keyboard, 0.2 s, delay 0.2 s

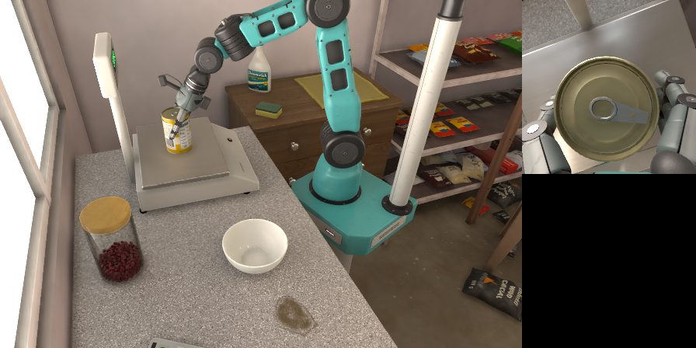R -235 553 962, -48 88 0, 0 0 100, 96, tips 0 -55 122, 19 53 124, 0 55 124, -19 53 123. Camera 732, 0 60 80, 100 0 0

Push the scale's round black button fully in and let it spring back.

> d12 r3 q1 x1
